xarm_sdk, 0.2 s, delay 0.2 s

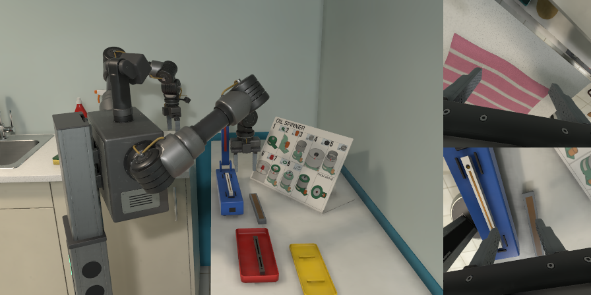R 505 23 992, 0 0 -100, 94 -35 0, 59. L 375 509 1035, 0 0 -100, 0 -100 0, 110. Camera -207 -1361 1618, 38 86 -33, 91 -41 -2
right.set_servo_cartesian([504.8, 22.6, 992.4, 180.0, -0.3, 69.8])
right.set_gripper_position(455)
left.set_servo_cartesian([375.5, 509.4, 1035.0, 179.9, 0.0, 0.0])
left.set_gripper_position(850)

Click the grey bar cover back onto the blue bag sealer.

right.set_servo_cartesian([530.4, -16.8, 994.3, 179.9, -0.2, 70.3])
right.set_gripper_position(478)
left.set_servo_cartesian([375.3, 509.7, 1035.0, 180.0, 0.0, 0.1])
